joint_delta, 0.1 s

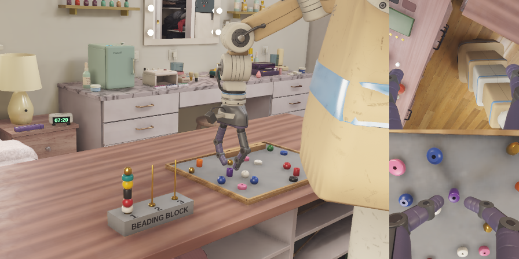R joints 88 61 -118 89 -61 -1 147, 352 -468 46, 0 0 -100, 87 -49 0, 25, tips 0 -21 146, 0 20 146. L joints 125 23 -122 78 -80 34 -132, 454 280 307, 0 0 -100, 0 -100 0, 126, tips 0 75 146, 0 -74 147. Torso joints 625. Base. Camera 55 604 410, 33 -91 -25, -93 -35 4

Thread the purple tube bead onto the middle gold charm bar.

R478491499485521497495501i500501500 B500500500
